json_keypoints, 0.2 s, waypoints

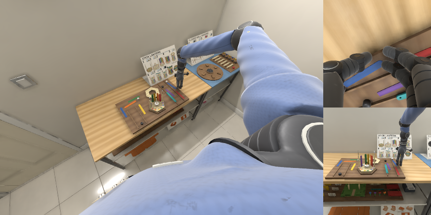R 866 -477 52, 0 0 -100, -97 25 0, 19, tips 0 -21 176, 15 20 178, -15 20 178. Base. Head -20 55. Camera 126 -32 886, 53 -19 -82, -34 -94 0
{"arm": {"points": [865.4, -477.7, 171.8, 884.5, -482.2, 51.9, 847.1, -472.6, 51.8], "thumb": [0.0, -21.2, 176.2], "index": [15.2, 20.0, 177.8], "middle": [-15.2, 19.8, 177.6]}, "base": [0.0, 0.0, 0.000], "head": [-0.346, 0.962]}

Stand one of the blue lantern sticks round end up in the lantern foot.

{"arm": {"points": [866.6, -476.5, 183.7, 881.7, -481.1, 63.7, 851.9, -471.2, 63.7], "thumb": [0.0, -17.2, 176.2], "index": [15.2, 16.0, 177.8], "middle": [-15.2, 15.8, 177.6]}, "head": [-0.344, 0.961]}
